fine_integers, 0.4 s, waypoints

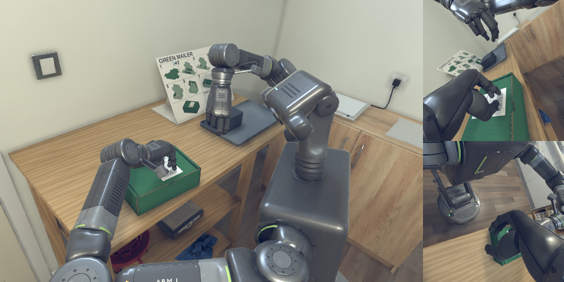R 340 -196 1061, 12 -24 -96, -41 87 -26, 29, tips 15 25 124, 24 69 125, 6 69 126, -10 41 66, -22 39 59. L 435 -31 964, -5 -36 -93, 11 93 -36, 9, tips 13 -34 120, 26 -57 127, 5 -59 126, -10 -42 58, -22 -41 54. Base. Camera 94 545 1531, 29 -78 -56, -91 -40 9
34019,-19628,106055,-6608,29813,-3977,2883,1467,2511,12436,2376,6919,12548,595,6869,12553,-969,4052,6626,-2165,3910,5943,43479,-3114,96380,-1763,-30529,5726,929,1262,-3354,12007,2579,-5655,12738,504,-5911,12611,-1006,-4186,5825,-2160,-4056,5358,0,0,0

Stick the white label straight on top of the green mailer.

33909,-19640,106131,-6599,29801,-3967,3069,1478,2406,12433,2375,7014,12548,592,6948,12553,-970,4049,6587,-2148,3911,5955,45442,2888,100557,798,-30921,5262,3405,1325,-2191,12251,2509,-7160,12628,612,-7043,12590,-1010,-4068,6449,-2136,-3894,5914,0,9,3
